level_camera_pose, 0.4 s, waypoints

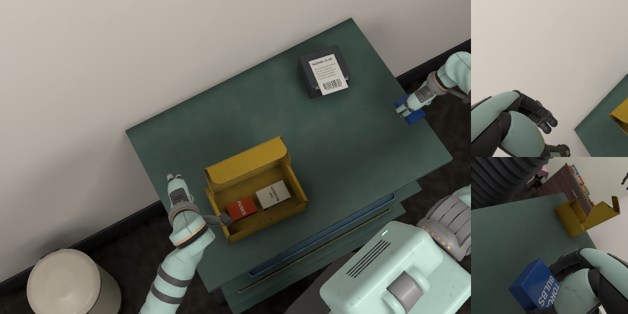R 398 1607 755, -8 98 16, -88 0 -48, 43, tips 13 10 105, 18 65 105, 3 66 105. L -193 1372 452, -9 95 30, 41 31 -86, 27, tips 13 -20 104, 17 -59 105, 4 -59 105. Base. Camera 2469, -5 93 36, 100 5 0
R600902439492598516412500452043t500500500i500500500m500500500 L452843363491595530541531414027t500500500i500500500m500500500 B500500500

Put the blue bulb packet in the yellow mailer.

R584896426495599516404500473028t501517498i500491499m500493499 L452843363491595530541531414026i500499500 B500499500
